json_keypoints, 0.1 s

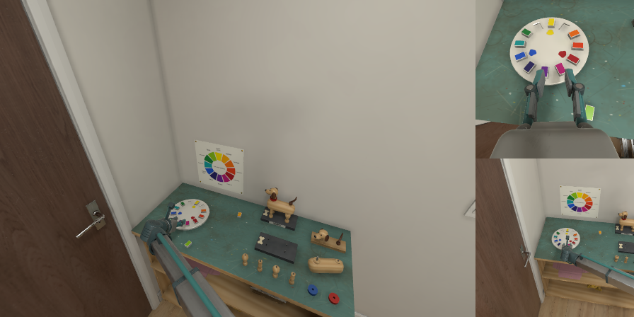R 608 773 83, 80 11 -59, 12 -99 -3, 36. Base. Camera 38 205 894, 79 34 -51, 39 -92 0
{"arm": {"points": [512.1, 760.3, 154.5, 604.6, 801.4, 84.2, 611.2, 745.6, 82.7]}, "base": [0.0, 0.0, 0.000]}

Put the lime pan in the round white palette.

{"arm": {"points": [475.2, 732.0, 147.3, 575.5, 752.9, 78.9, 570.8, 696.9, 78.0]}, "base": [-0.1, 0.0, 0.000]}
